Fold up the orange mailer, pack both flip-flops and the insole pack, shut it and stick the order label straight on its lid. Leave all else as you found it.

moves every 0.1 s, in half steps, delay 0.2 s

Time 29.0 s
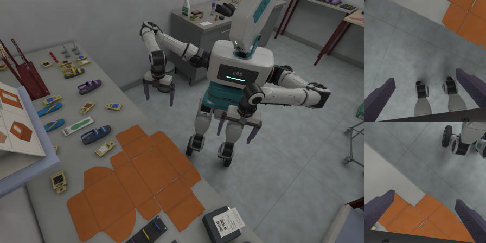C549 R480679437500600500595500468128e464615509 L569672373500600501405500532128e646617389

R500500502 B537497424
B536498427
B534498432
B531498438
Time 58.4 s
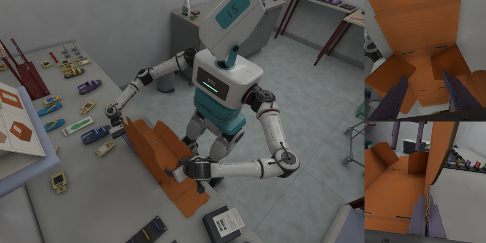C549 R456717378560532427422501437003e457675486 L506704352463581546422500438073e604646328

L568490452516488499509
L576500450520484500500
L578502450520484502515
L578502450520484502500
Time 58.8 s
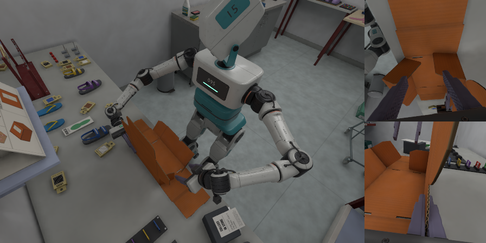C549 R456717378560533427422501437003e457675487 L519700342459576551427506432080e616646329

L579502448520484500506
L579502448520484500500
L579502448520486500506
L579502448520486500500
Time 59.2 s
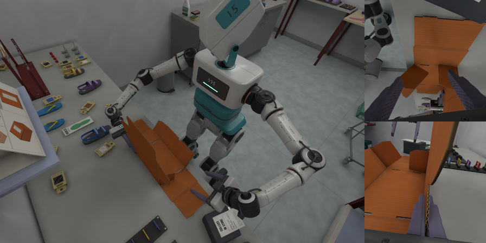C549 R456717378560532427422501437003e457675487 L536700330452567556436517425094e631648332

L572502454518486502500
L545502472510490501500
hold
hold
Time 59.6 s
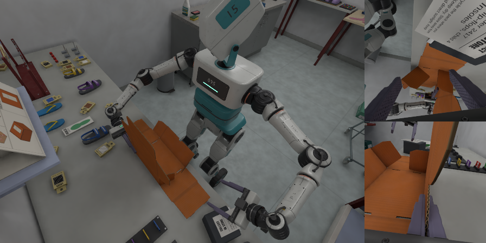C549 R456717378560532427422501437003e457675487 L553700319445559559445527421100e638649335

hold
hold
hold
R498496502497500494500 L500512500492510505500
R494490503491500487500 L500526500483520511500
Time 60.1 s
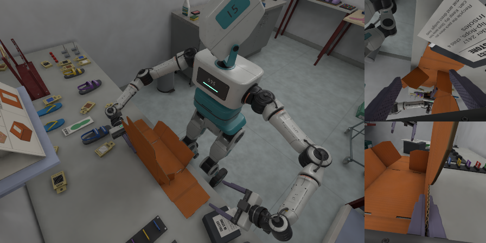C549 R456717378560533427422501437003e457675487 L553700319445559559445527421100e639649336

R492482503490500481500 L500530500481524512500
R492478501490500479500 L502528498481524514500
R494478501490500481500 L502528498479524514500
R494482501491500483500 L498530506481522512505
